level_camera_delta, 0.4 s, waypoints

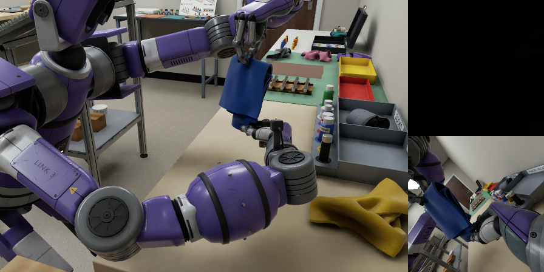R 100 312 667, -64 14 76, 76 0 65, 0, tips 14 38 125, 23 52 126, 7 48 126, -10 41 58. L 84 162 690, -17 98 -10, 82 20 53, 0, tips 14 -32 125, 26 -46 124, 6 -48 125, -10 -43 56. Base. Camera 455, 0 45 89, 100 0 0

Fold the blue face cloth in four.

R500500500499501499501t504533485i496484493m497486491r500502498 L500500500500499500499t504468487i493513494m498514492r500501500 B500500500
